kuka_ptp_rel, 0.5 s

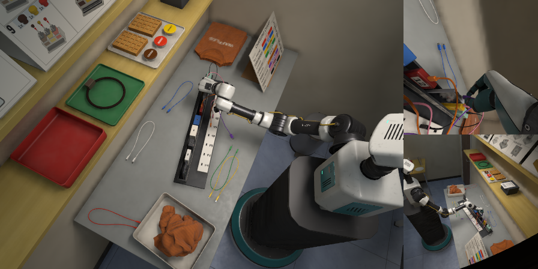R joints 30 23 70 -11 -55 -6, 591 -529 176, 6 -59 -80, 99 -8 13, 0, tips 15 38 125, 16 55 126, 7 45 63, -10 43 56, -22 42 51. Torso joints 439. Base. Camera 486 351 1352, 6 -45 -89, -99 -17 2

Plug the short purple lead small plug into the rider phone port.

PTP_REL {A1 -1.46, A2 -2.89, A3 -2.67, A4 -12.99, A5 4.69, A6 3.08}
GRIP(0.3)
SET_thumb({thumb_x 2.1, thumb_y 9.0, thumb_z -4.5})
SET_index({index_x 1.5, index_y -8.1, index_z -4.8})
